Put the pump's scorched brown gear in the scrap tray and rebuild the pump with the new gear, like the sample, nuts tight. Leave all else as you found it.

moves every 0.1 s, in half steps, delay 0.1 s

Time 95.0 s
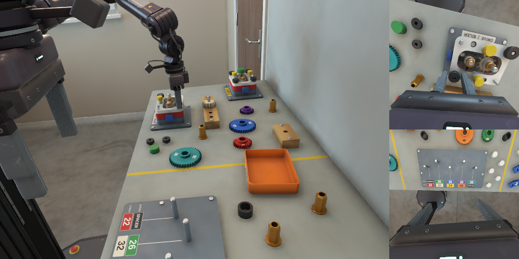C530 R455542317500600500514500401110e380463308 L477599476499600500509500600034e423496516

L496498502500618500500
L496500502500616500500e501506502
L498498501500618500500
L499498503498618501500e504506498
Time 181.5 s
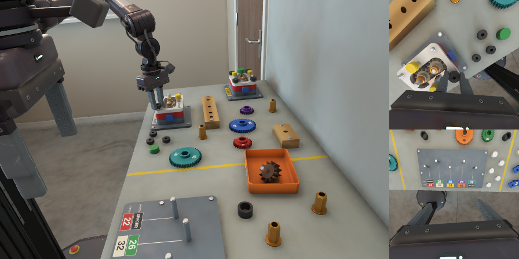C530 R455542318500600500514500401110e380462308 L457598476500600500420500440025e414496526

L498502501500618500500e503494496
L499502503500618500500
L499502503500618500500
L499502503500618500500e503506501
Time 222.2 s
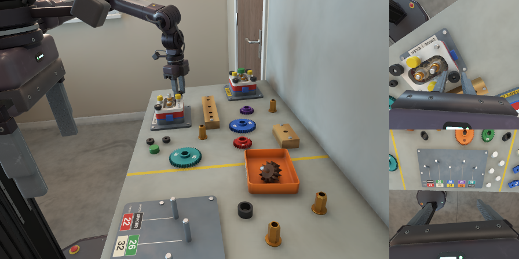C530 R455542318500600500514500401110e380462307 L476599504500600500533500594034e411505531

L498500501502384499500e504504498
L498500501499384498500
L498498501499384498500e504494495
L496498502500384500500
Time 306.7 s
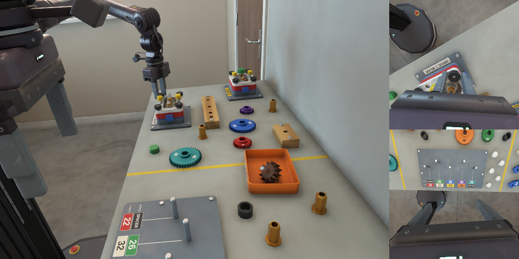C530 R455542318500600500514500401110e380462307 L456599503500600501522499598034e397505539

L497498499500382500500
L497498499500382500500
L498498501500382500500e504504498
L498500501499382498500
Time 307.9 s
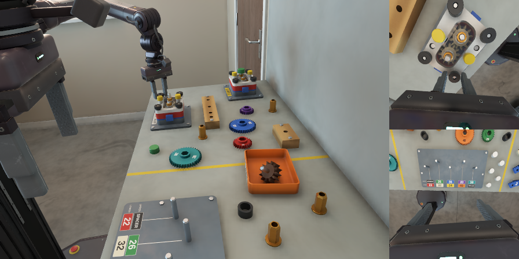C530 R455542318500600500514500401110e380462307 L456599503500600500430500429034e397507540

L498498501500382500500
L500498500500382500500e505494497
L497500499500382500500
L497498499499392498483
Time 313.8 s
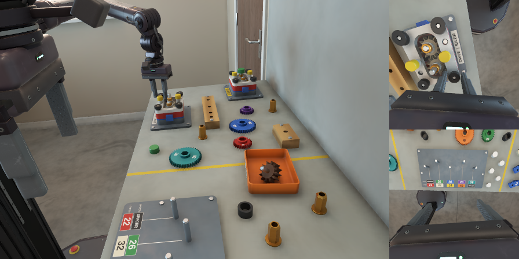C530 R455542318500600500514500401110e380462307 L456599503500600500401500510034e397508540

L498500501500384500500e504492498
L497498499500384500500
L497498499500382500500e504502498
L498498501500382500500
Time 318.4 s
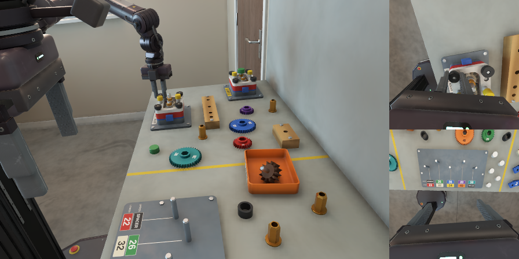C530 R455542318500600500514500401110e380462307 L456599503500600500597500476027e398499538

hold
L498500501
L498498501
L498480501
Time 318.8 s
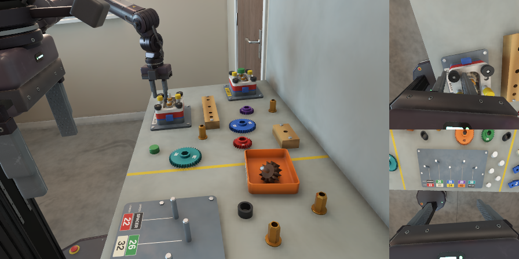C530 R455542318500600500514500401110e380462307 L457599503500600500597500475036e398499538

L498462496
L498452479500496500503
L496452454500488500504
L496468416500478500500
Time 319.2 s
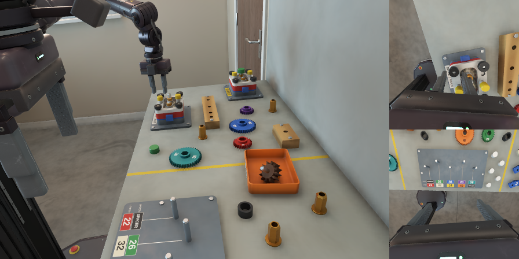C530 R455542318500600500514500401110e380462307 L457591500500600500597500477036e398496537

L500490385500468500507e568482453
L499500369500460500500e579484440
L499500365500454500500
L496500369500452500500
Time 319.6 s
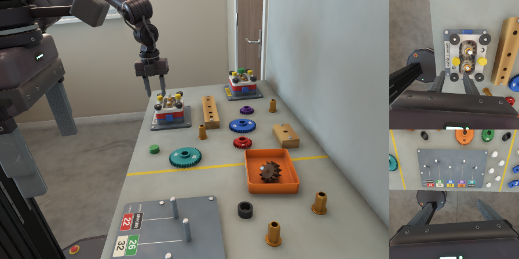C530 R455542318500600500514500401110e380462307 L457589475500600500600500503043e414493525

L497500370499450498503
L497504370497450499500e568494403
L497514375498452501500e561494398
L498544402500456500500e552524414
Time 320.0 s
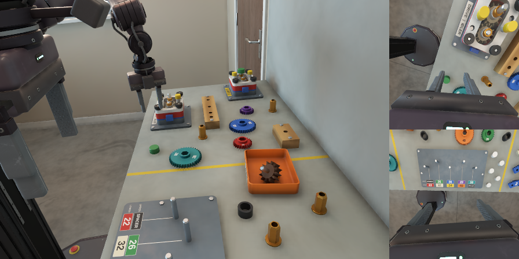C530 R455542317500600500514500401110e380462307 L457590445500600501592500539046e430493505

L498572431499464498500e541550436
L498576467499474498500e526550464
L497562490499482498500
L496534502
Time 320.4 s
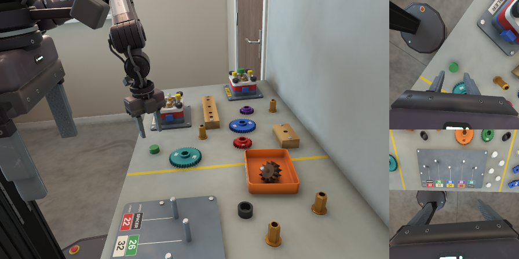C530 R455542317500600500514500401110e380462307 L457604432500600501580499561046e436503494

hold
L498498501
hold
hold
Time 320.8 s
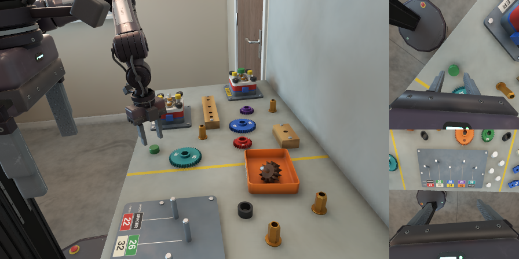C530 R455542317500600500514500401110e380462307 L457607432501600501578499562046e437504494

hold
hold
hold
hold
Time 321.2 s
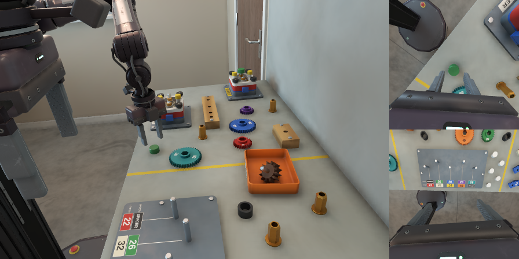C530 R455542317500600500514500401110e380462307 L457607432501600501578499562046e437504494

hold
L497498504
hold
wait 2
L498520501
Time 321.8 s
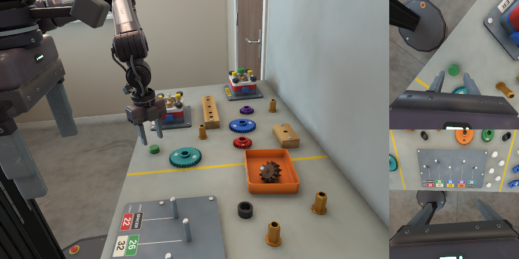C530 R455542317500600500514500401110e380462307 L457607432501600501578499562046e436504494

L498540501
L496540502
L498528501
L496520502
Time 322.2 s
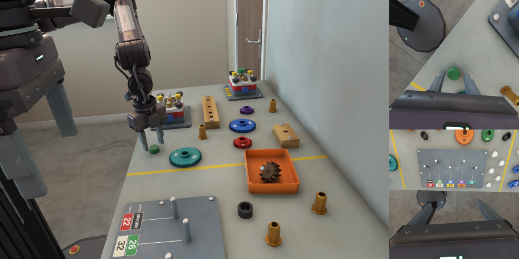C530 R455542317500600500514500401110e380462307 L457614432500600501578499562046e438508493

L496512502
L498506501
hold
hold
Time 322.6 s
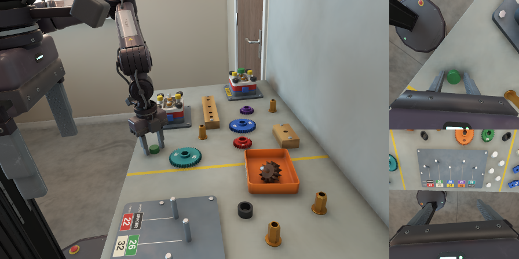C530 R455542317500600500514500401110e380462307 L457617432501600501578499562046e438510493

L496498502498500501474
hold
hold
hold
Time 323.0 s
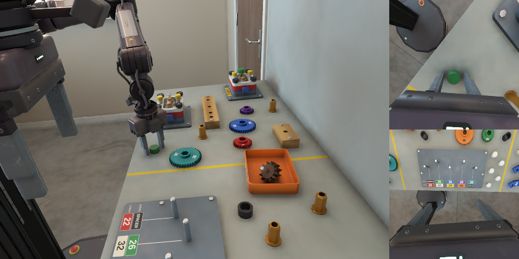C530 R455542317500600500514500401110e380462307 L457617432500600500578500562046e438510493

hold
hold
hold
hold
L498482501
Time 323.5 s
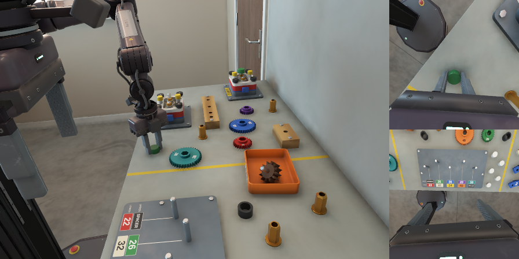C530 R455542317500600500514500401110e380462307 L457616432500600500578500562030e438510493

L498460501500498500500
L500434504500494500500
L499414512500488500500
L502400529500478500500
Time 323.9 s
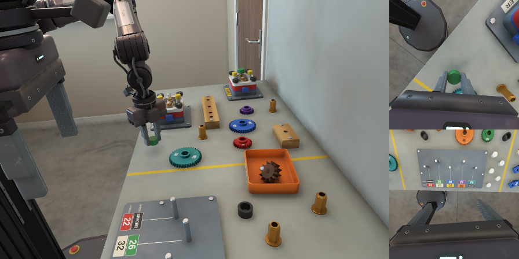C530 R455542317500600500514500401110e380462307 L457603433500600500575500566030e436502497

L505398552500468500500e466432543
L510426583500460500500e457438555
L514460608500456500500e452470571
L517486622501452502500e452500575
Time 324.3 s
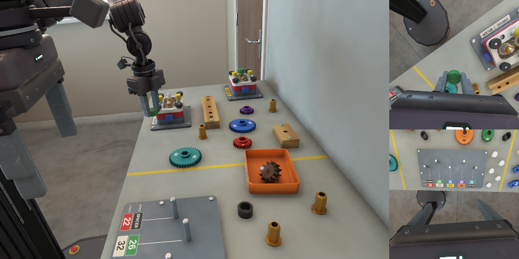C530 R455542317500600500514500401110e380462307 L460587453500600500549500587030e426491511

L519496626501450502500e450508572
L519500626500450500500e447510567
L517500622502454499500
L513500615502458499500
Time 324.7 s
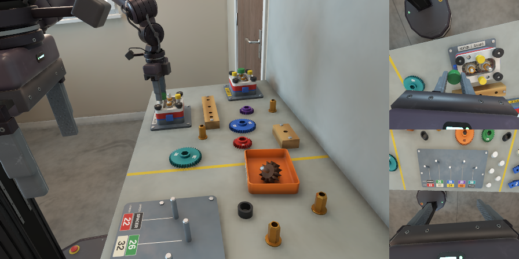C530 R455542318500600500514500401110e380462307 L464587477500600500518500598030e414493526

L511500603502466499500
L511508580500476500500
L508516554500484500500
L503518528502492499500
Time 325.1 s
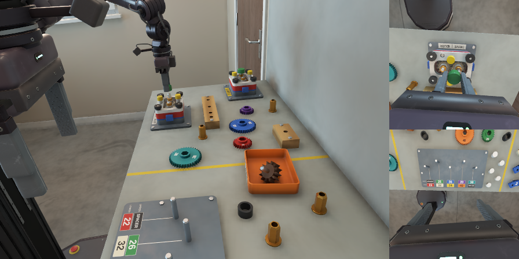C530 R455542318500600500514500401110e380462307 L466589495500600500498500600030e407497532

L499512507502498499500
L497504499
L497500499
hold
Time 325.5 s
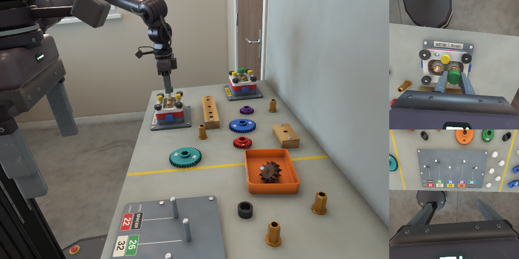C530 R455542317500600500514500401110e380462307 L466591496500600501497499600030e407497533

hold
L496502500
L495506498
L496512500
L496516502
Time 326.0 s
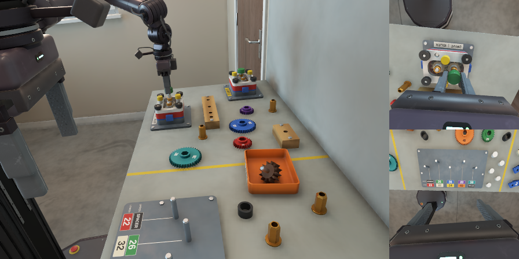C530 R455542318500600500514500401110e380462307 L466592496500600501497499600030e407498533

L498516501
L498512501
hold
hold
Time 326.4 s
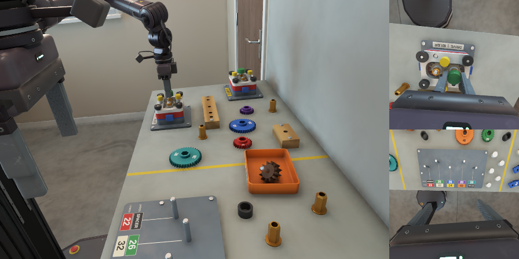C530 R455542318500600500514500401110e380462307 L466595496500600501497499600030e407499533

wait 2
L498512501
L498522501
L496528502
L496534502e509508495
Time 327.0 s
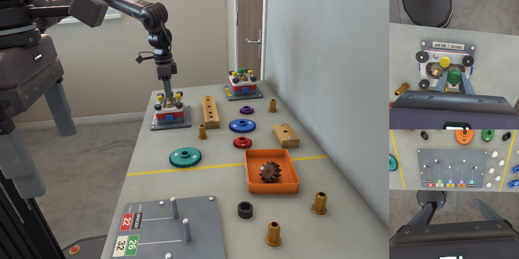C530 R454542317500600500514500401110e381462307 L466595496500600501497499600030e408500533

Le507506496
L496532502
L496522502
L496508502
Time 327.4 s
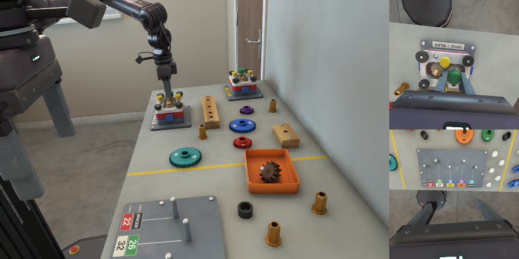C530 R455542317500600500514500401110e381462307 L466595496501600501497499600030e408499532

L496500502
L496494502
hold
hold
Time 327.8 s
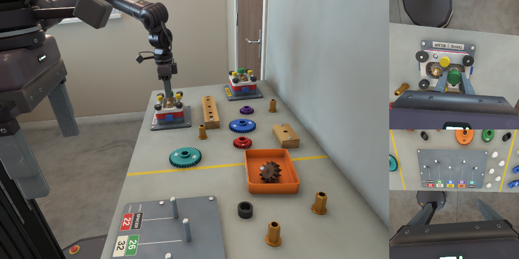C530 R456542318499600500514500401110e380462307 L466595496500600500497500600030e407499533

hold
hold
L497494499500500500516
hold
hold
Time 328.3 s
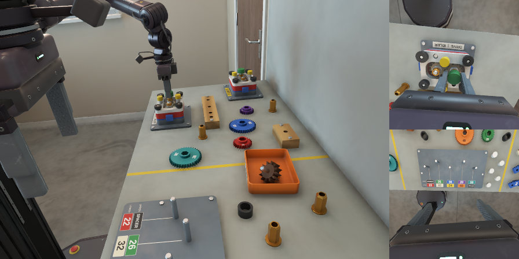C530 R455542318500600500514500401110e380462307 L466595496500600500497500600030e407499533

hold
hold
hold
L499498503
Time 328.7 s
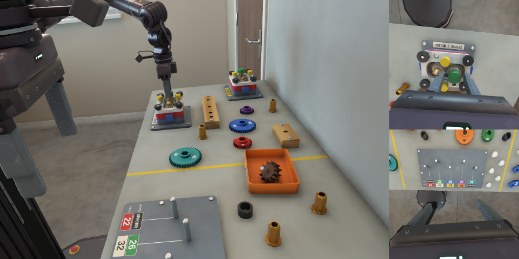C530 R455542317500600500514500401110e380462307 L466594496500600500497500600046e407498533

L497482504
L496460502500500500518
L497446499
L497438499500500500534e493470495
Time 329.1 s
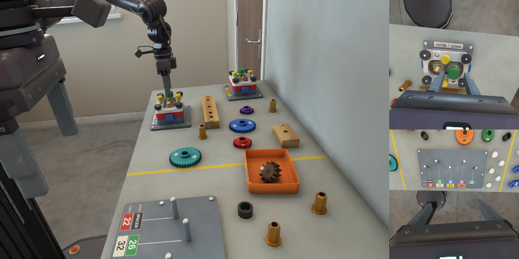C530 R455542318500600500514500401110e380462307 L466587496500600500497500600051e405496533

L497432499e493458490
L500432500e493456488
L500448500e497462486
L500466500e499468485
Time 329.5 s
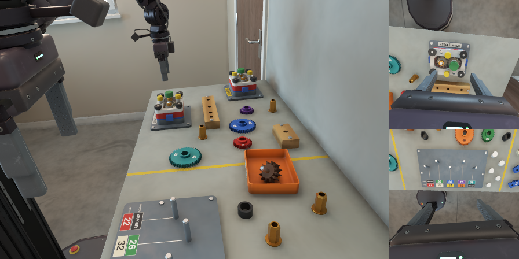C530 R455542317500600500514500401110e380462307 L466573496500600500497500600080e403487531

L499482503e501480488
hold
hold
hold
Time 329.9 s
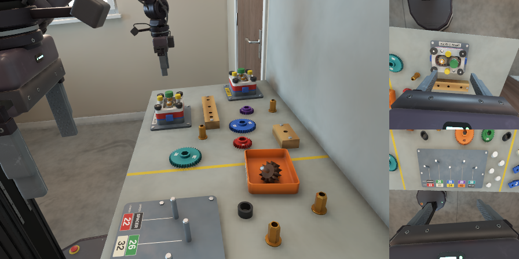C530 R455542318500600500514500401110e380462307 L466571496500600500497500600080e403484530

hold
hold
L497498499
hold
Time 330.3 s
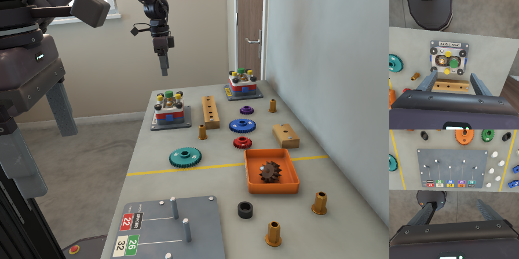C530 R455542318500600500514500401110e380462307 L466571496500600500497500600080e403484530

hold
hold
hold
hold
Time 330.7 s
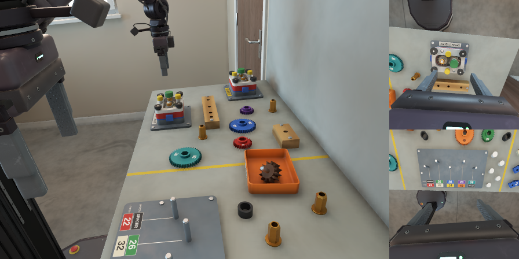C530 R455542318500600500514500401110e380462307 L466571496500600500497500600080e403484530

done
